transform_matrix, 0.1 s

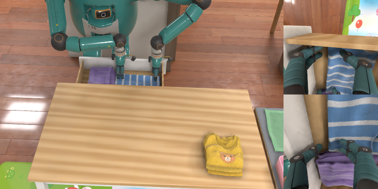R 294 121 712, -11 0 -99, 99 0 -11, 44, tips 0 -31 145, 12 30 146, -12 30 147. L 300 315 710, -10 0 -99, 99 -1 -10, 45, tips 0 32 145, 12 -30 147, -12 -30 146. Base. Camera 1845 270 1993, -73 -1 -68, -4 100 2
right matrix: -0.001 0.993 -0.115 0.294 1.000 0.001 0.001 0.121 0.001 -0.115 -0.993 0.712; gripper: 0.044; thumb: 0.000 -0.031 0.145; index: 0.012 0.030 0.146; middle: -0.012 0.030 0.147
left matrix: 0.008 0.995 -0.102 0.300 1.000 -0.008 0.003 0.315 0.002 -0.102 -0.995 0.710; gripper: 0.045; thumb: 0.000 0.032 0.145; index: 0.012 -0.030 0.147; middle: -0.012 -0.030 0.146
base: 0.000 0.000 0.000

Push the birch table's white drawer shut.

right matrix: -0.001 0.988 -0.151 0.293 1.000 0.001 0.000 0.122 0.000 -0.151 -0.988 0.715; thumb: 0.000 -0.032 0.145; index: 0.012 0.031 0.146; middle: -0.012 0.031 0.146
left matrix: 0.008 0.989 -0.145 0.299 1.000 -0.008 0.004 0.315 0.003 -0.145 -0.989 0.713; thumb: 0.000 0.032 0.146; middle: -0.012 -0.031 0.146
